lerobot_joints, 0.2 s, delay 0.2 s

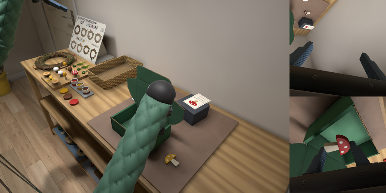R joints -4 28 10 122 50 -100 136, 583 -393 131, 24 33 -91, -84 55 -2, 55. L joints 31 27 -9 132 55 -89 151, 701 166 492, 62 -58 -53, 78 43 45, 110. Torso joints 862. Base. Camera 152 -693 643, 64 49 -59, 61 -80 0
{"right_j1.pos": -4.0, "right_j2.pos": 28.1, "right_j3.pos": 9.9, "right_j4.pos": 121.7, "right_j5.pos": 49.8, "right_j6.pos": -100.4, "right_j7.pos": 136.3, "right_grip.pos": 50, "left_j1.pos": 31.2, "left_j2.pos": 27.1, "left_j3.pos": -9.4, "left_j4.pos": 131.6, "left_j5.pos": 54.6, "left_j6.pos": -88.7, "left_j7.pos": 151.3, "left_grip.pos": 100, "t1.pos": 861.8, "forward.pos": 0.0, "left.pos": 0.0, "turn_left.pos": 0.0}

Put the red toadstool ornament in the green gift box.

{"right_j1.pos": -2.8, "right_j2.pos": 23.7, "right_j3.pos": 0.8, "right_j4.pos": 119.8, "right_j5.pos": 38.7, "right_j6.pos": -99.2, "right_j7.pos": 143.3, "right_grip.pos": 44, "left_j1.pos": 46.6, "left_j2.pos": 21.5, "left_j3.pos": -29.3, "left_j4.pos": 130.5, "left_j5.pos": 33.6, "left_j6.pos": -102.7, "left_j7.pos": 161.2, "left_grip.pos": 73, "t1.pos": 861.7, "forward.pos": 0.0, "left.pos": 0.0, "turn_left.pos": 0.0}
